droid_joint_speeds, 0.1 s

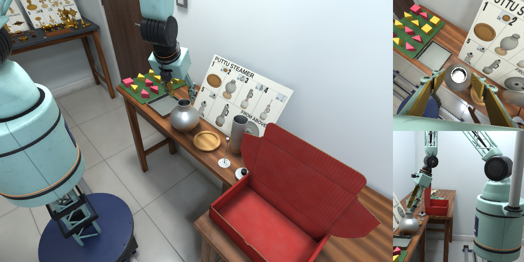R joints 28 39 142 128 24 -2, 576 -163 189, 36 18 -92, 44 -90 0, 84. Torso joints 268. Camera 66 -814 744, 50 54 -68, 74 -67 1

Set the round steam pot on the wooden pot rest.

[-0.01, 0.10, -0.01, 0.14, 0.05, -0.15, 0.52, 0.000]
